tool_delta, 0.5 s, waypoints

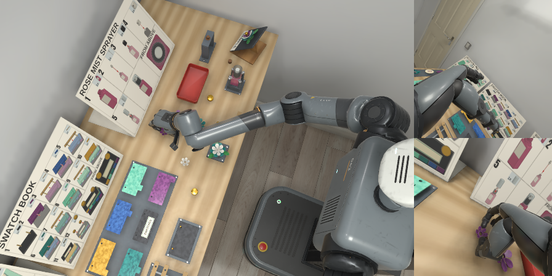R -149 1339 466, -1 100 -2, -86 0 52, 11, tips 17 26 108, 25 63 109, 6 44 66, -13 41 59. L -55 940 -94, -60 20 78, 79 2 61, 96, tips 17 13 122, 29 -106 123, 6 -107 125, -18 -107 121. Camera 1346, 1 95 31, 100 -1 0

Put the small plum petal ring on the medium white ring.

R488439443474511501498t500500499i500497499m500500501r500501501 L500500500500500500500
